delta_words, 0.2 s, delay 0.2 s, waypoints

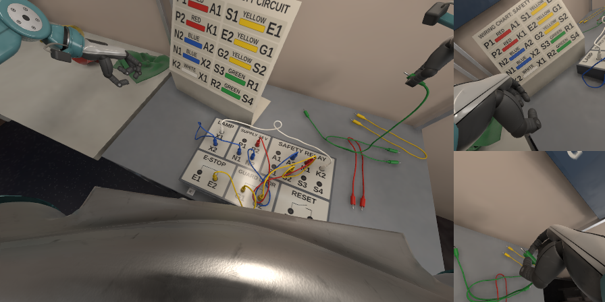R 457 263 320, 1 100 1, 75 -1 66, 1, tips 18 35 106, 18 57 108, 7 44 63. L -310 346 423, 14 99 -10, -62 0 -78, 9, tips 18 -30 106, 18 -65 108, 6 -43 74. Base. Camera 1354, 0 90 44, 100 0 0

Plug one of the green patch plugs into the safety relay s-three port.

R left 15 up 77 near 1 ccw 18 tipright 3 close 1t501507497i501493496m500500500 L right 0 open 1t500500500i500500500m500500500 B500500500
